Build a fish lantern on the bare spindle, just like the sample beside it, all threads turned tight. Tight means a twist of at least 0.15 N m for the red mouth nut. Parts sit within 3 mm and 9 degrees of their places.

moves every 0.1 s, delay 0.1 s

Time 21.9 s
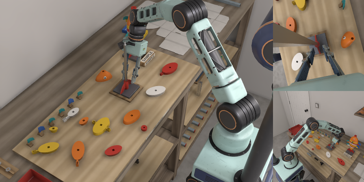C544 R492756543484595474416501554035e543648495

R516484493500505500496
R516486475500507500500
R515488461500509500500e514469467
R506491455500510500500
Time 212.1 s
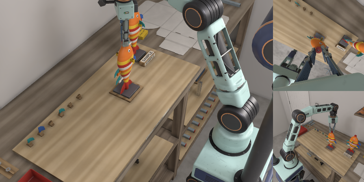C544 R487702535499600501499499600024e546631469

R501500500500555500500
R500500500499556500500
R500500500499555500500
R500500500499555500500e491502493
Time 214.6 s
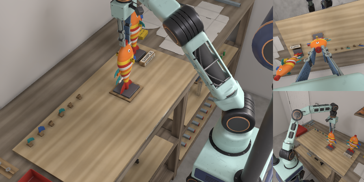C544 R487702535499600501448501415025e532636458

R500500500499517500500
R500500500499516500500
R500500501500509500500
hold
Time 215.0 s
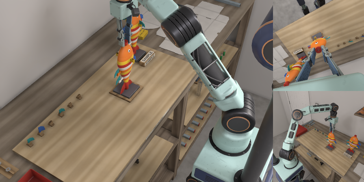C544 R487702535499600501431500427024e531637458

hold
R500500500500500500500
R500500500500500500512
hold
hold
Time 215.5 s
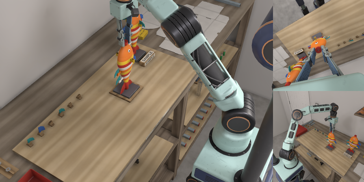C544 R487702535499600501431500428029e531637458

hold
hold
hold
R500500500500489500500
R500500500500477500500
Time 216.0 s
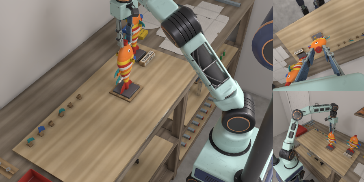C544 R487702535499600501432500426036e531637458

R500500500501463500500
R500500500501455500500
R500500500500459500500
R500500500500471500500
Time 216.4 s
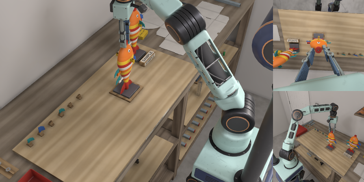C544 R487702535500600501488501401036e534635460

R500500500500484500500
R500500500500494500500
hold
R500500500500500500483
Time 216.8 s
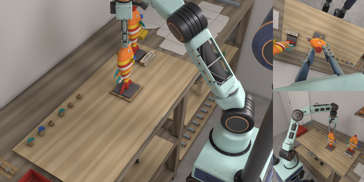C544 R487702535499600501503501400036e535634461

hold
hold
hold
hold
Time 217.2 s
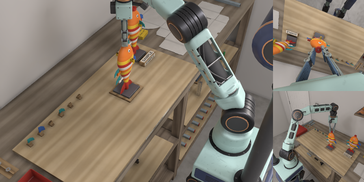C544 R487702535499600501503501400024e535634461

hold
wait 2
R500500500500507500500
R500500500500514500500
R500500500500517500500
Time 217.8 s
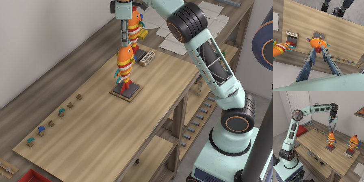C544 R487702535499600501496501400023e535634460

R500500500500516500500
R500501500500510500500
R500501500500504500500
hold
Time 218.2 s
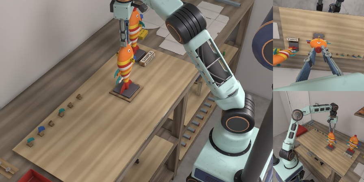C544 R487702535499600501479501402024e534635460

hold
R500500500500500500517
R499499500
R496497501
R492495502
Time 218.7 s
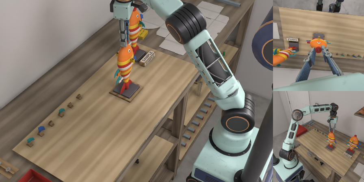C544 R487701535499600501479501402035e534635460

R485491503
R478488502500499500500
R471493497500496501500
R468501490500493503500
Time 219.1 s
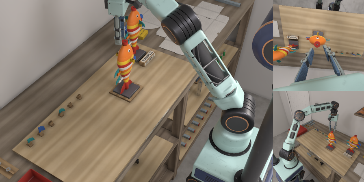C544 R479697536499600501480501402041e529640464

R466511482501489504500
R465520475501485505500
R465526470500484505500e494500482
R466527470500484506483e493501484
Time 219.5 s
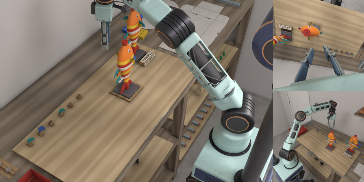C544 R464703528494600501498501400041e526641460

R465529469500483506500
R464528468499482506500
R464528469499483506500
R465528470499483506500
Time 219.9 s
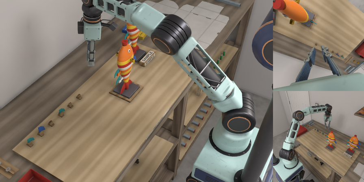C544 R451714516487599498521501402024e523642456

R465528468498483505500
R466527469497484505500
R465528470497483506500
R466528470497483506500
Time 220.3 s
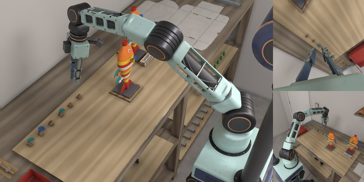C544 R433728501480598490548501412024e516650456

R466527470497483505500
R465528468497483505500
R464529468496483504500
R466527470496484504500
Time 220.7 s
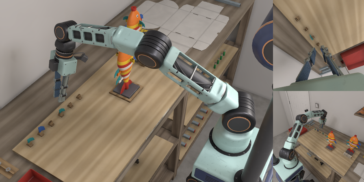C544 R418740488477595481569502427024e508662459

R469525473496485504500
R472522475496487504500
R480516483497491503500
R488510490498494502500
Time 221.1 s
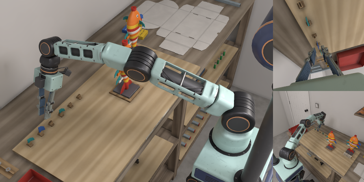C544 R405751476479593471582501443024e500680463

R494504495
R498502498
hold
hold
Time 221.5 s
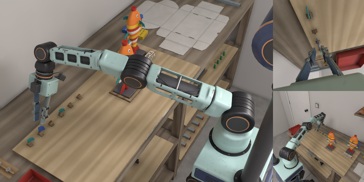C544 R403753474479593469585502447024e499684464

R500504500
R500508501
R500513501499500500500
R500517501
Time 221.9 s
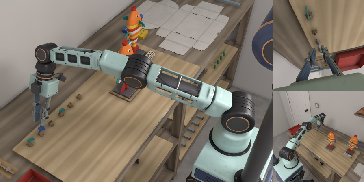C544 R403755475478593469584502447024e499685464

R500519500499500500500
R500515500499499501500
R500510501
R501506501
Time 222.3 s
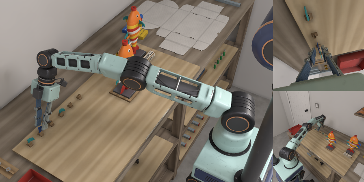C544 R403762475478592467585501447024e499687465

hold
hold
hold
R499500500500500500475
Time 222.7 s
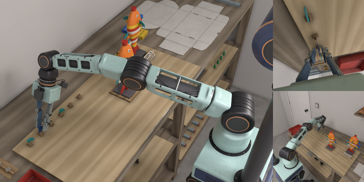C544 R403763475478592467585501447024e499687465

hold
R500500500
hold
hold
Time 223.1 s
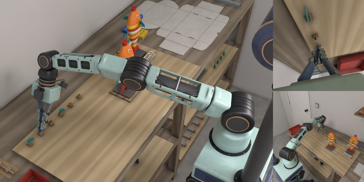C544 R403763475478592467585501447002e499687465

hold
R500499500
R500497500
R500493500
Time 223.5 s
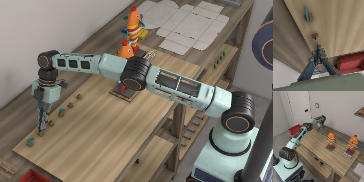C544 R403762475478592467585501447002e499687465

R500488500
R501483501
R504477504
R509474510
